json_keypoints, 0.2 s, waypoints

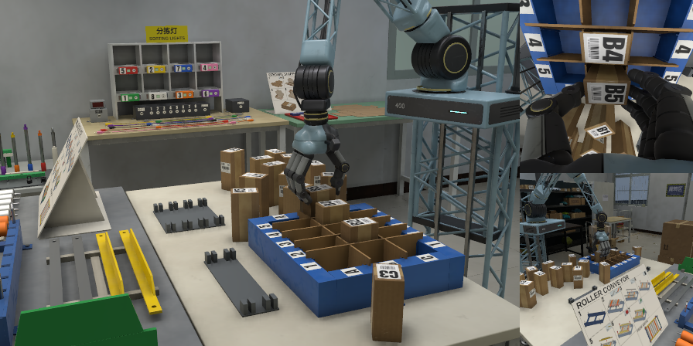R 623 46 153, -6 1 -100, 95 -31 -6, 68, tips 0 -46 176, 30 44 178, 0 45 178, -30 41 178. Camera 1575 1032 548, -59 -77 -25, -79 61 -2
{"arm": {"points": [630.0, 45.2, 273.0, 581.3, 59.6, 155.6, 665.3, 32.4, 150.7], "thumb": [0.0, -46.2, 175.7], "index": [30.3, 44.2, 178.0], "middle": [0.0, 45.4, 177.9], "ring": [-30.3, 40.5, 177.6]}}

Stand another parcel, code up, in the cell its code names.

{"arm": {"points": [628.7, 45.8, 257.3, 587.6, 57.9, 139.3, 657.5, 35.2, 135.6], "thumb": [0.0, -36.7, 174.6], "index": [30.3, 38.6, 177.2], "middle": [0.0, 38.5, 177.1], "ring": [-30.3, 38.8, 177.5]}}
